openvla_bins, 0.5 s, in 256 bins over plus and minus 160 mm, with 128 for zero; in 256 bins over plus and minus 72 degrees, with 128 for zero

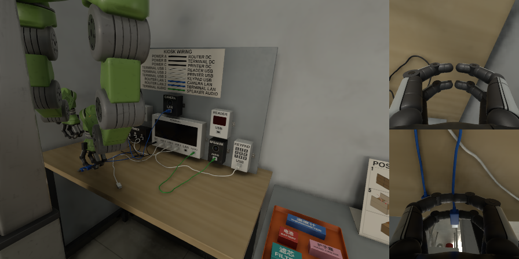R -477 180 911, -8 97 24, 91 17 -38, 0, tips 19 -5 128, 18 4 128, -18 14 129, -18 -14 130. L -722 51 1148, -4 95 32, -94 -15 30, 3, tips 19 10 131, 18 -10 130, -18 -10 130, -18 9 131. Base. Camera 1336, 6 -96 -28

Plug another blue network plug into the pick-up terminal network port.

131 122 127 128 129 129 0 128 128 128 128 128 128 128 128 128 128 128 128 128 128 128 128 128 128 7 128 128 128 128 128 128 128 128 128 128 128 128 128 128 128
